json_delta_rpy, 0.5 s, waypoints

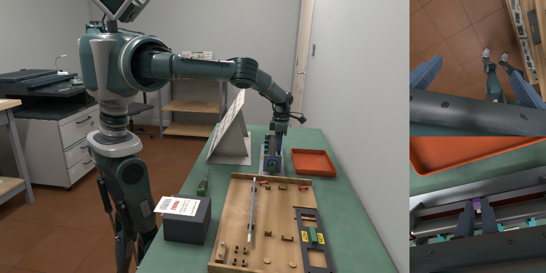R 536 -412 62, 0 0 -100, -77 -63 0, 12. L 367 328 270, 0 0 -100, 0 -100 0, 110. Base. Camera -402 -1090 532, 58 73 -35, 78 -62 -1

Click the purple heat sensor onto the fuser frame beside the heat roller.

{"right": {"position": {"x": 0.4, "y": -0.2, "z": -9.6}, "rotation": {"roll": 0.0, "pitch": 0.1, "yaw": 0.0}, "grip": 0.00}, "left": {"position": {"x": 0.6, "y": -0.1, "z": 0.1}}}
